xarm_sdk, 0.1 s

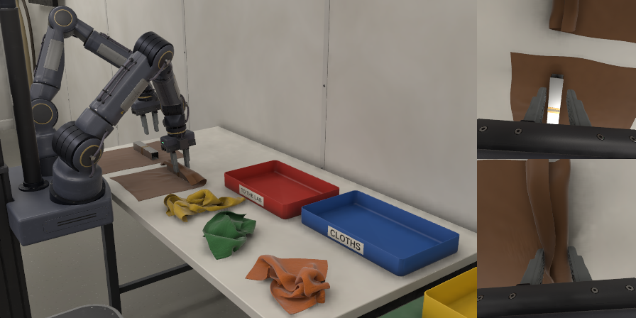R 462 -38 835, 8 -1 -100, 100 1 8, 33. L 454 178 922, 10 0 -100, -100 0 -10, 30. Base. Camera -380 -1702 1504, 51 79 -33, 84 -55 -2
right.set_servo_cartesian([461.6, -38.1, 835.4, 175.5, 0.6, 90.5])
right.set_gripper_position(257)
left.set_servo_cartesian([454.1, 177.9, 921.7, -174.5, 0.0, -90.0])
left.set_gripper_position(231)
base.move(0.0, 0.0, 0.0)

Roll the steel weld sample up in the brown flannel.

right.set_servo_cartesian([455.2, -37.9, 837.8, 165.8, 0.6, 90.4])
right.set_gripper_position(208)
left.set_servo_cartesian([453.5, 178.1, 922.0, -174.5, 0.0, -90.0])
left.set_gripper_position(236)
base.move(-0.1, 0.0, 0.0)
